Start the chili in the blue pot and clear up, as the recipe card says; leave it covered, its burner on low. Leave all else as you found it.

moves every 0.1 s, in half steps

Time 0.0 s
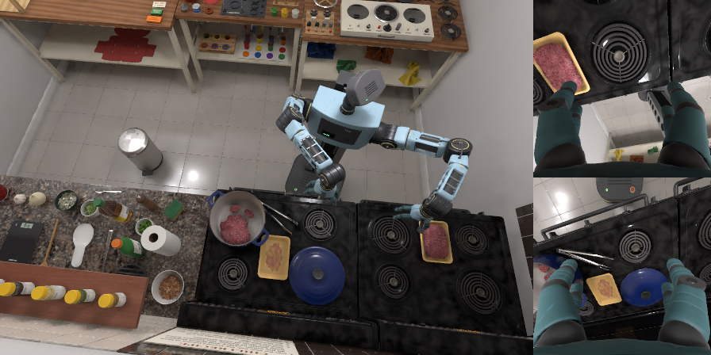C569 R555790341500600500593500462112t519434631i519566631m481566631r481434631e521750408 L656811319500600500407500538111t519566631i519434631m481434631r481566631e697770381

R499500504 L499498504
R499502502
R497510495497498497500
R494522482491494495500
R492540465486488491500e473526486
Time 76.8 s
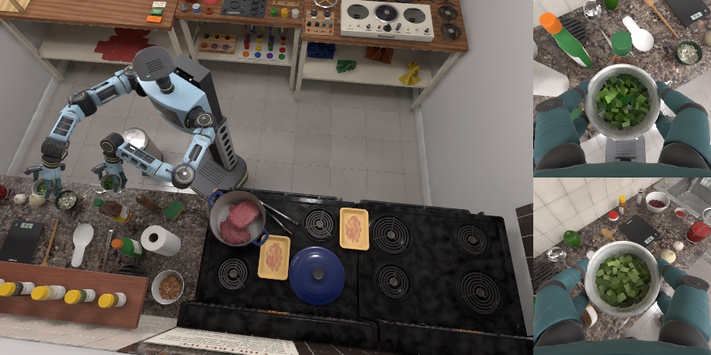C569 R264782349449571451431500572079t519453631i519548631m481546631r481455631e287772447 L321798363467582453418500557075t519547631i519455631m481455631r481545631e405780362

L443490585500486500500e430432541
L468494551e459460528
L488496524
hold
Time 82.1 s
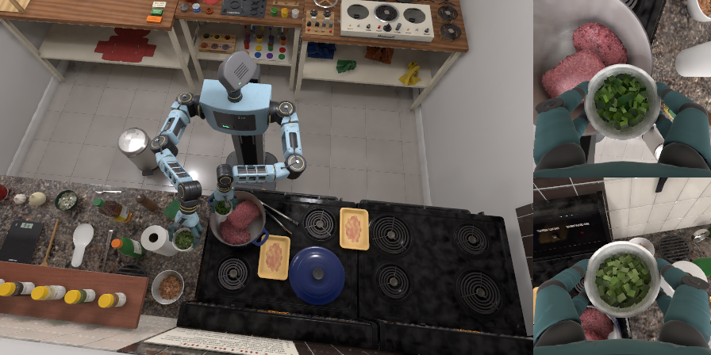C569 R416782293480571432404500528078t519453631i519548631m481546631r481455631e387772390 L445821338483593468405476479075t518547631i519455631m481455631r481545631e527787373

Ri501455491m501455489r501544489 L501482493538480539500i502544490m502545489r502455489
Ri501455491m501455489r501544489 L502480491538480539500i502544490m502545489r502455489
Ri501455491m501455489r501544489 L505478491535480539500i502544490m502545489r502455489
Ri501455491m501455489r501544489 L508478491532482539500i502544490m502545489r502455489
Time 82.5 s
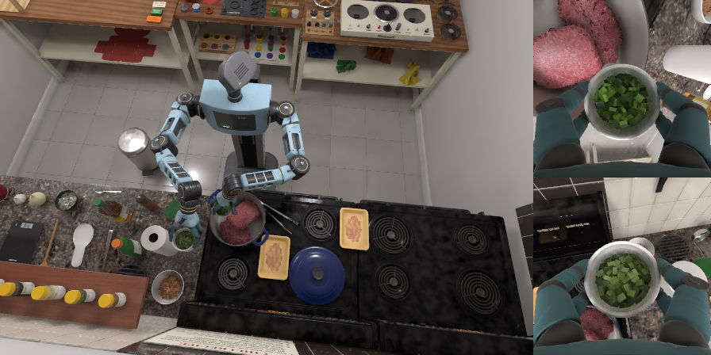C569 R416782293480571432404500528078t519453631i519548631m481546631r481455631e387772390 L445818336464592486416462461075t518547631i519455631m481455631r481545631e531791374

Ri501455491m501455489r501544489 L509480489529482540500i502544490m502545489r502455489
Ri501455491m501455489r501544489 L510482490528482538500i502544490m502545489r502455489
Ri501455491m501455489r501544489 L510484490525482539500i502544490m502545489r502455489
Ri501455491m501455489r501544489 L510484490524482537500i502544490m502545489r502455489
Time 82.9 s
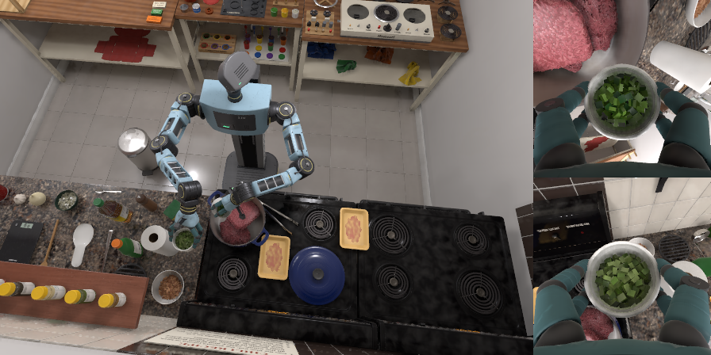C569 R416782293480571432404500528078t519453631i519548631m481546631r481455631e387772390 L446815334445583496432452445075t518547631i519455631m481455631r481545631e536796376

Ri501455491m501455489r501544489 L512486492522484539500i502544490m502545489r502455489
Ri501455491m501455489r501544489 L514488493522484539500i502544490m502545489r502455489
Ri501455491m501455489r501544489 L515490494522484539500i502544490m502545489r502455489
Ri501455491m501455489r501544489 L515490494519484539500i502544490m502545489r502455489
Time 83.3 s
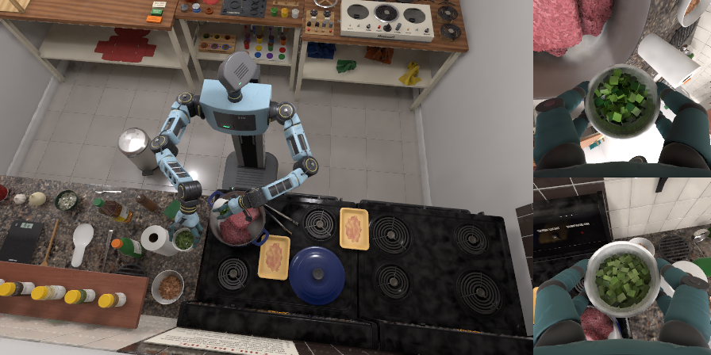C569 R416782293480571432404500528078t519453631i519548631m481546631r481455631e387772390 L448813332427569500450446432075t518547631i519455631m481455631r481545631e542802379

Ri501455491m501455489r501544489 L516492493519484539500i502544490m502545489r502455489
Ri501455491m501455489r501544489 L516494493518482541500i502544490m502545489r502455489
L518494494518482541500i502544490m502545489r502455489
L518496497515482541500i502544490m502545489r502455489
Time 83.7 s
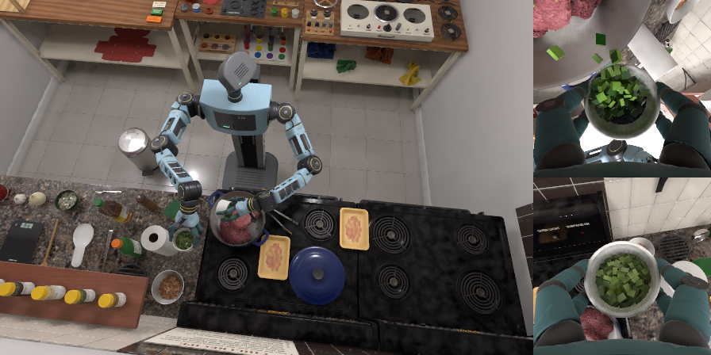C569 R416782293480571432404500528078t519453631i519548631m481546631r481455631e387772390 L451812330413549498471445422075t518547631i519455631m481455631r481545631e548810384

L518496497514484543500i502544490m502545489r502455489
L518498497514484543500i502544490m502545489r502455489
L518500497513484544500i502544490m502545489r502455489
L518502500511484543500i502544490m502545489r502455489
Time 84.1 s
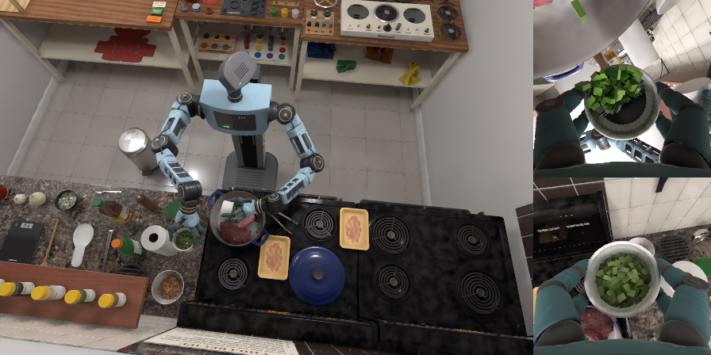C569 R416782293480571432404500528078t519453631i519548631m481546631r481455631e387772390 L454811329404526492493447416075t518547631i519455631m481455631r481545631e552818390

L517504501510484544500i502544490m502545489r502455489
L516504503508484543500t500467495i500547488m500548487r500452487
L516504503508484543500
L515506504508484540500
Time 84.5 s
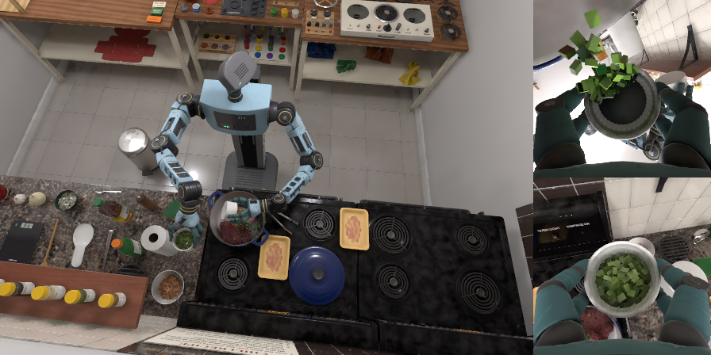C569 R416782293480571432404500528078t519453631i519548631m481546631r481455631e387772390 L457812329401501483514452413075t519546631i519455631m481455631r481545631e553828399

L513506503506486534500
L510504503504490527500
L505502504502494517500
hold
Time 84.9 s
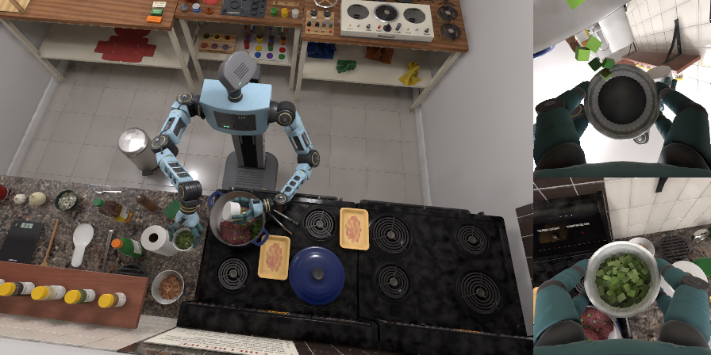C569 R416782293480571432404500528078t519453631i519548631m481546631r481455631e387772390 L459812329403488478525457413075t519546631i519455631m481455631r481545631e551835405

L499498504
hold
hold
L500498503500500500500
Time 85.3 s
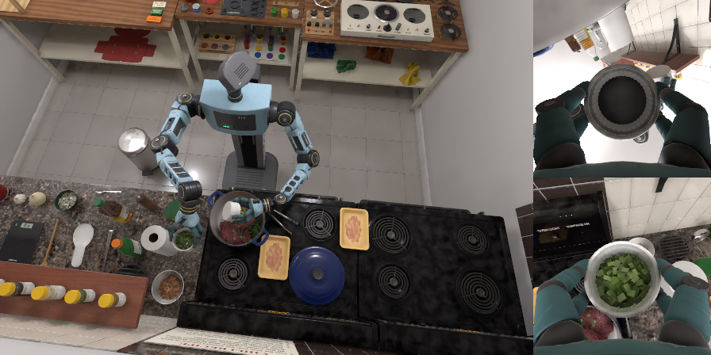C569 R416782293480571432404500528078t519453631i519548631m481546631r481455631e387772390 L459812329404487477526458413075t519546631i519455631m481455631r481545631e551836406

hold
hold
hold
hold
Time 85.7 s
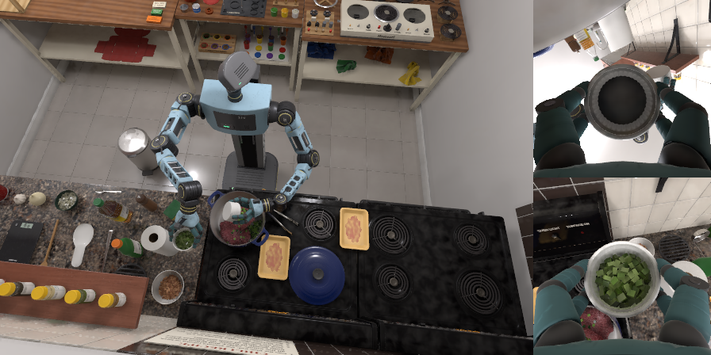C569 R416782293480571432404500528078t519453631i519548631m481546631r481455631e387772390 L459813329404487477526458413075t519546631i519455631m481455631r481545631e551836406

L492494504498504490500
L486492504495510478500
L479488503492516460500
L476488504490520446500
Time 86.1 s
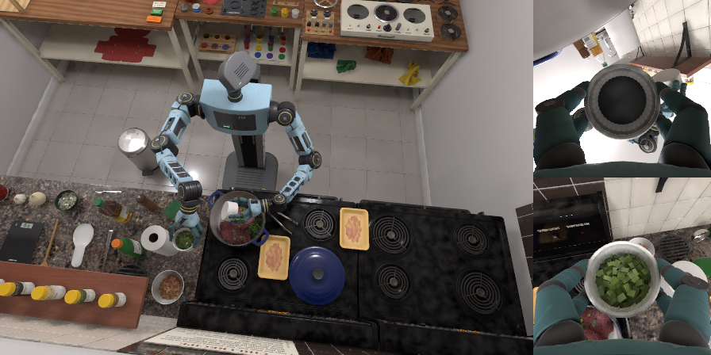C569 R416782293480571432404500528078t519453631i519548631m481546631r481455631e387772390 L456812329401501484514452413075t519546631i519455631m481455631r481545631e552831401

L473488504487522437500
L474490507484524435500
L474492510481524435500
L474494512478524435500
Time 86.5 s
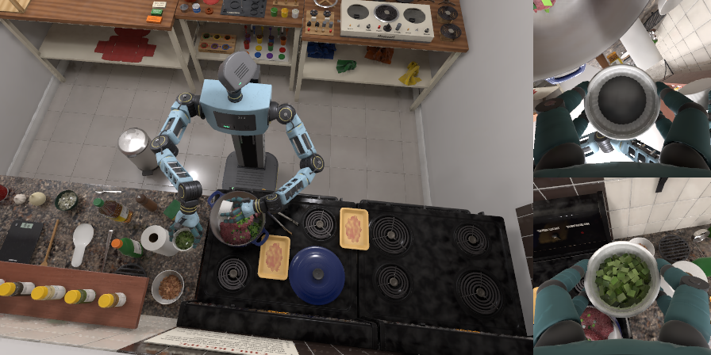C569 R416782293480571432404500528078t519453631i519548631m481546631r481455631e387772390 L452812330407537496482445419075t519546631i519455631m481455631r481545631e551817389

L474498515477524437500
L474502515474524437500
L476504517473524439500
L476506519469524441500
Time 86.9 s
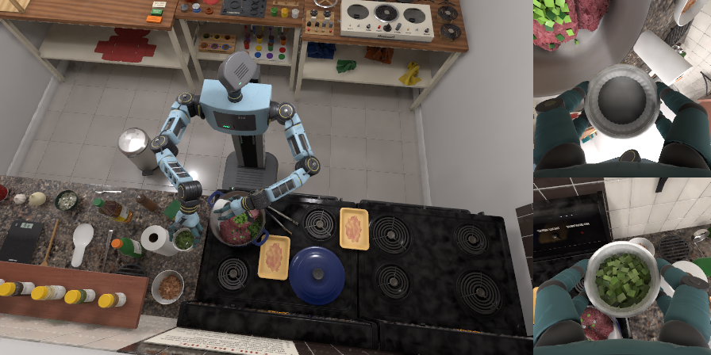C569 R416782293480571432404500528078t519453631i519548631m481546631r481455631e387772390 L448813332427568500450446432075t519546631i519455631m481455631r481545631e544804380

L481510520467524442500
L482512522465526442500
L485514521463526444500
L488516521461524447500
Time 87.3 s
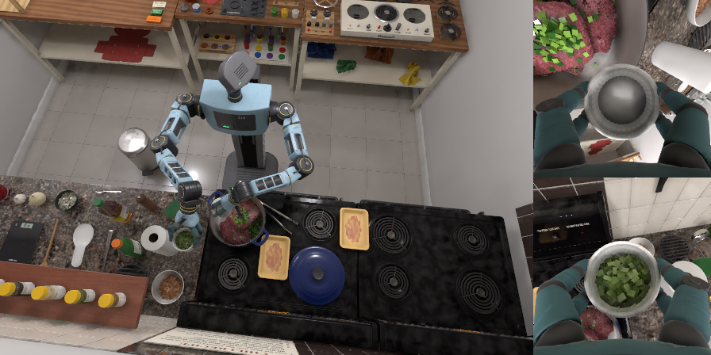C569 R416782293480571432404500528078t519453631i519548631m481546631r481455631e387772390 L445817335453588492424455453075t519546631i519455631m481455631r481545631e535794375

L492518522459524449500
L495518522457524449500
L499518520454524452500
L500516518453524453500
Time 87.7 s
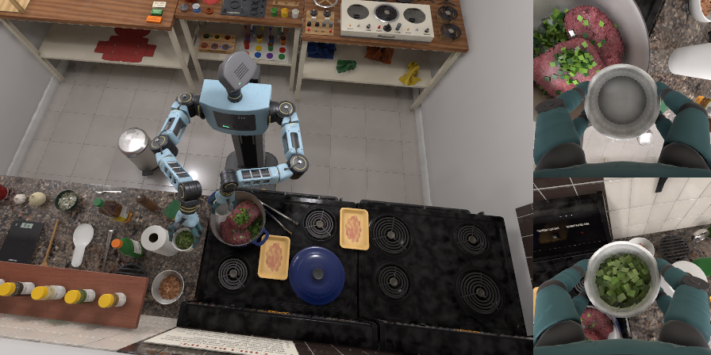C569 R416782293480571432404500528078t519453631i519548631m481546631r481455631e387772390 L445820337478594473408471475075t519546631i519455631m481455631r481545631e529788374

L506514515450524457500
R504498508 L511510512452524458500e478484498
R516510518500494500500 L526508506455522463500e500488500
R533524535499488502500 L544506503461520468500
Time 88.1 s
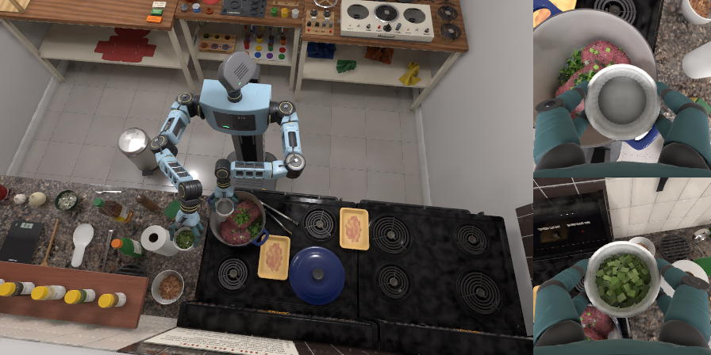C569 R417783295481571432404500527078t519453631i519548631m481546631r481455631e387772390 L448822338495586449401490494075t519546631i519455631m481455631r481545631e526784373

R560544557497480500500 L569500495471518476500
R580560576497474500500 L591498490478514482500
R593570589497470500500 L616492482488512490500
R597574593500468500500 L636490477494508495500
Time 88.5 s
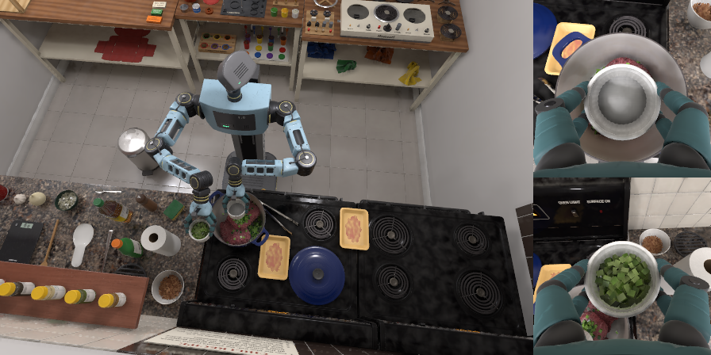C569 R430793307491569428401500512078t519453631i519548631m481546631r481455631e379778391 L464822335498579438400500503075t519546631i519455631m481455631r481545631e538783376

R599576594500468500500 L648488471500508497500
R599574594500468500500 L652486469501506498500
R597574593499468502500 L652486469501506498500
R594574593500468500500 L651486471498506499500
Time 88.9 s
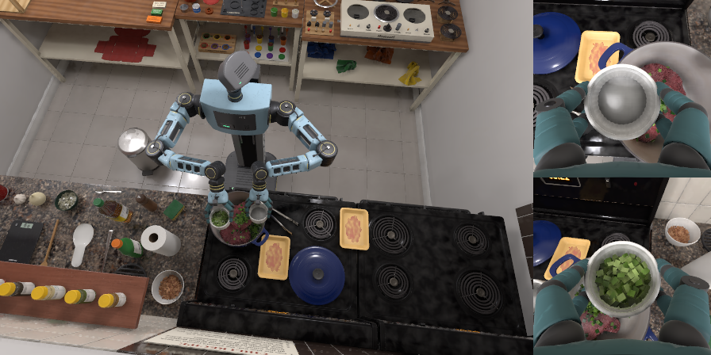C569 R448806322504568427400499494078t519453631i519548631m481546631r481455631e377785391 L490820329495579439400500508075t519546631i519455631m481455631r481545631e561783387

R593572589500470500500 L651486471498506499500
R588570585504472498500 L646486470498506499500
R578562575508476496500 L626486476500504500500
R567550563512482495500 L595490482500504500500
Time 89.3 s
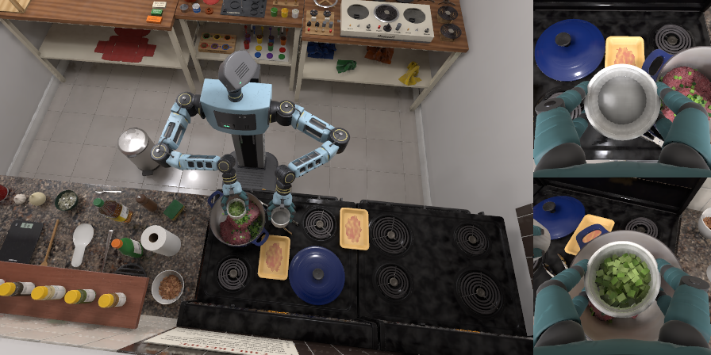C569 R463818335516570430402500478078t519453631i519548631m481546631r481455631e380791390 L514818324493579439401500512075t519546631i519455631m481455631r481545631e577785404

R541532541509490495500 L554492490
R518514522
hold
hold
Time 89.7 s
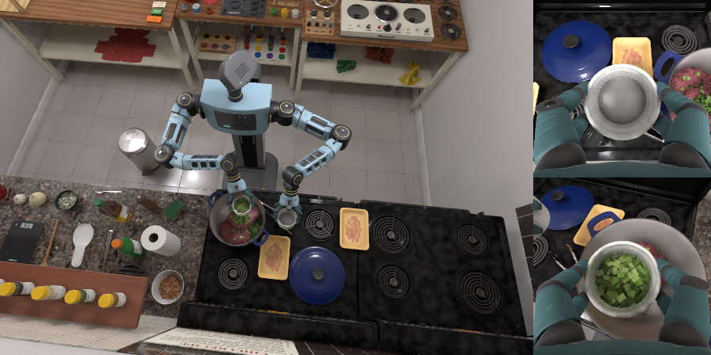C569 R467821339519571433403503475078t519453631i519548631m481546631r481455631e382794390 L519818323493579439401500512075t519546631i519455631m481455631r481545631e579785408

hold
hold
hold
R499496502 L499498504
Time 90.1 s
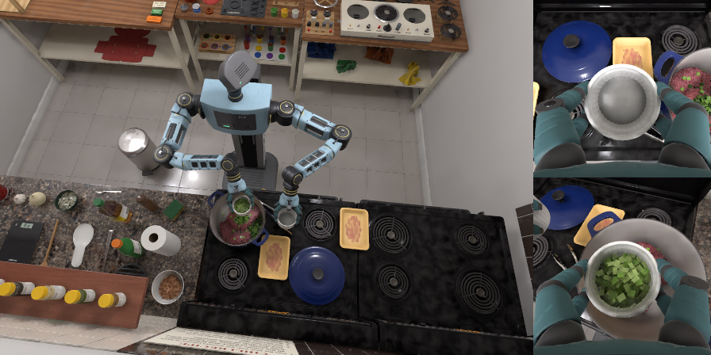C569 R467821339519571433403503475078t519453631i519548631m481546631r481455631e382793390 L519818323493579439401500512075t519546631i519455631m481455631r481545631e579785408

hold
hold
R497498503
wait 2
R510506513509500495500
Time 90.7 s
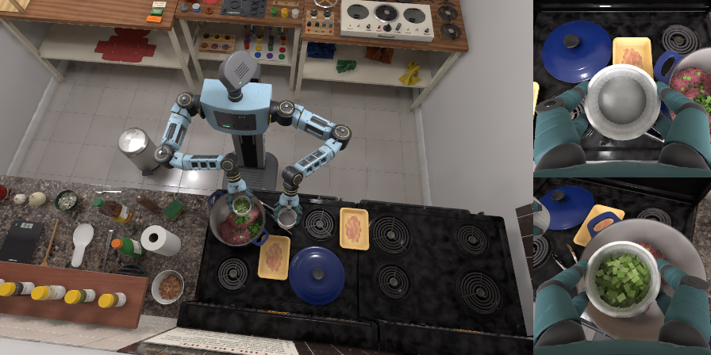C569 R467821339519572433403503475078t519453631i519548631m481546631r481455631e382793390 L519818323493579439401500512075t519546631i519455631m481455631r481545631e579785408

R522514521522502489500
R526514522534506484500
R520510514540510483500
R513502506544514482500
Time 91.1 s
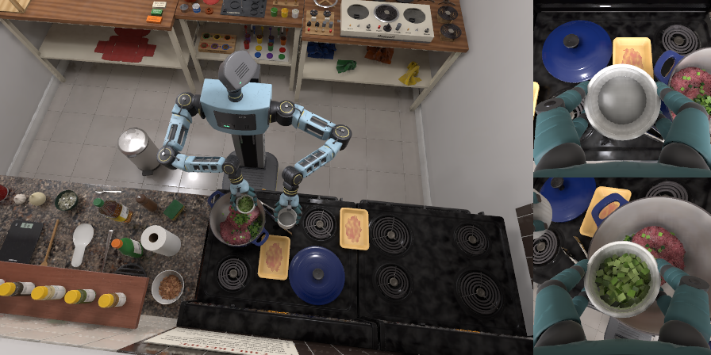C569 R472824342524582447403516481078t519453631i519548631m481546631r481455631e385795389 L519818323493579439401500512075t519546631i519455631m481455631r481545631e579785408

R507500501546518478500
R504494498547520477500
R501492496547520477500
R501486493546518476500e523514498
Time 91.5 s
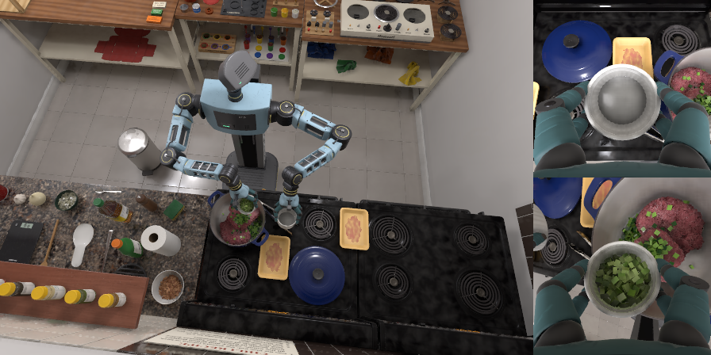C569 R473824341530590469405532499078t519453631i519548631m481546631r481455631e389797389 L519818323493579439401500512075t519546631i519455631m481455631r481545631e579785408

R499482492544518474500
R498480490540518473500
R496480489538518472500
R493482489536518472500
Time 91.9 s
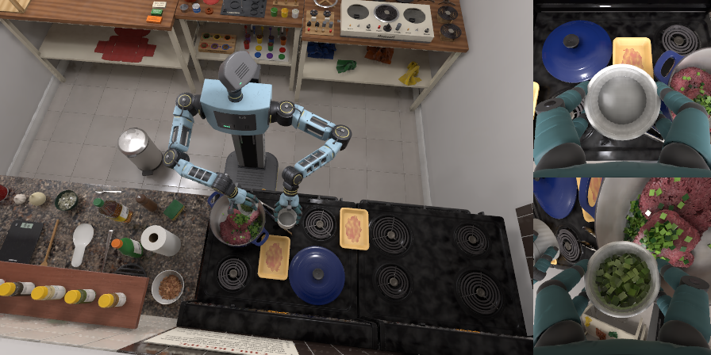C569 R473821339543590488412544518078t519453631i519548631m481546631r481455631e392799388 L519818323493579439401500512075t519546631i519455631m481455631r481545631e579785408

R493482489536518472500
R493484489533518473500
R492486488533516473500
R489488488531516471500
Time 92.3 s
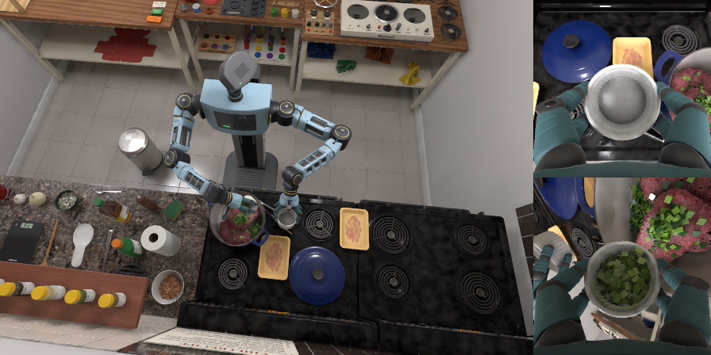C569 R473818337556583500423552537078t519453631i519548631m481546631r481455631e392801389 L519818323493579439401500512075t519546631i519455631m481455631r481545631e579785408

R489488488533516470500
R488490490531516469500
R488490490529516467500
R485492490528516469500
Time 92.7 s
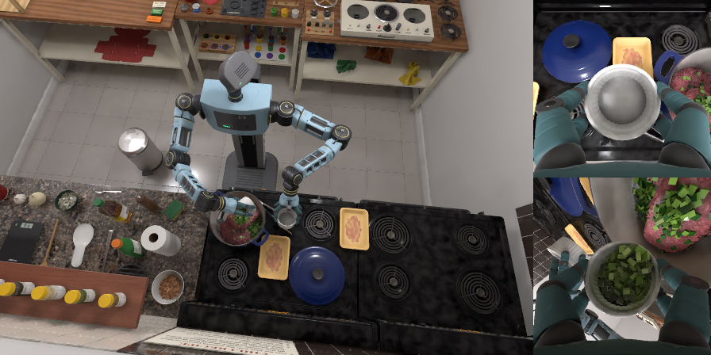C569 R471817335571570509438557554078t519453631i519548631m481546631r481455631e392804390 L519818323493579439401500512075t519546631i519455631m481455631r481545631e579785408

R485492490528518469500
R484494492528518466500
R484496492526516465500
R481498492526516465500
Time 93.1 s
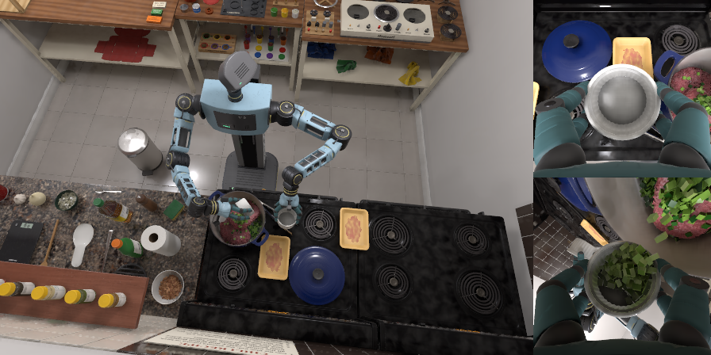C569 R469816333584552511455557569078t519453631i519548631m481546631r481455631e390810392 L519818323493579439401500512075t519546631i519455631m481455631r481545631e579785408

R481498492525516463500
R482500493525516463500
R483500496523516462500
R483502496522516464500
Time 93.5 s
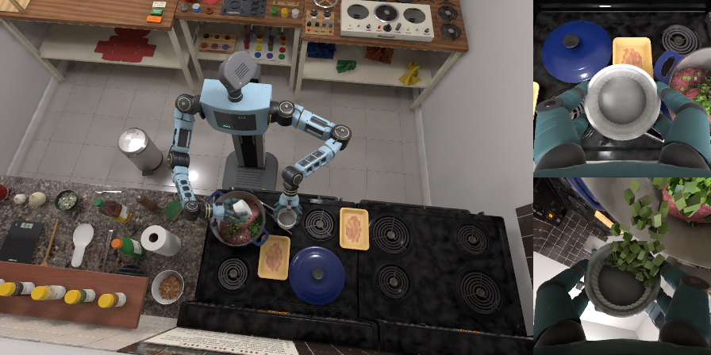C569 R467815331595531509475554580078t519453631i519548631m481546631r481455631e388817395 L519818323493579439401500512075t519546631i519455631m481455631r481545631e579785408

R481504498520516462500
R481506498520516462500
R483506499519516464500
R486504499515512469500
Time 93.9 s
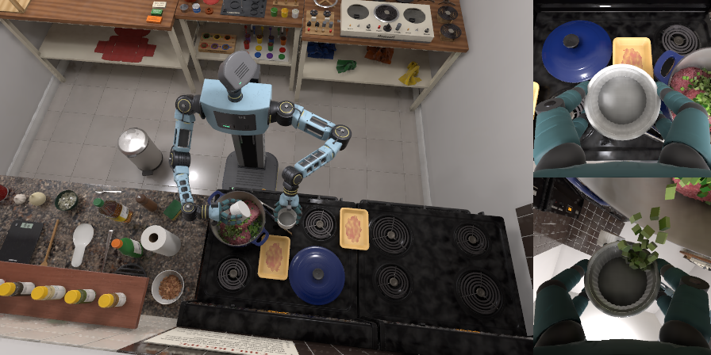C569 R464816330600510502494547588078t519453631i519548631m481546631r481455631e387825400 L519818323493579439401500512075t519546631i519455631m481455631r481545631e579785408

R489502501512510476500
hold
R495498503504504493500
hold
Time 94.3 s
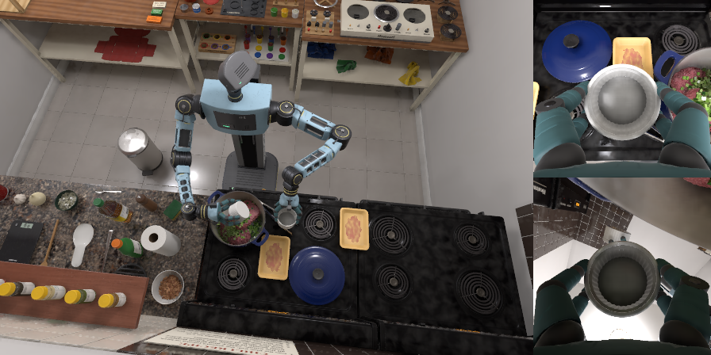C569 R463816329600501498501544590078t519453631i519548631m481546631r481455631e388829403 L519818323493579439401500512075t519546631i519455631m481455631r481545631e579785408

hold
R497498503
hold
hold
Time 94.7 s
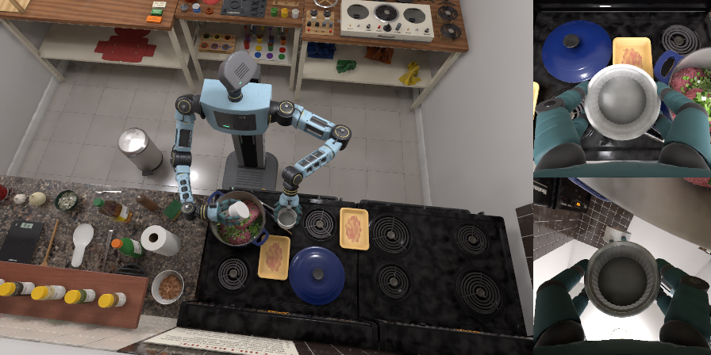C569 R463816329600501498501543590078t519453631i519548631m481546631r481455631e388829403 L519818323493579439401500512075t519546631i519455631m481455631r481545631e579785408

hold
hold
L497496503
R496498505
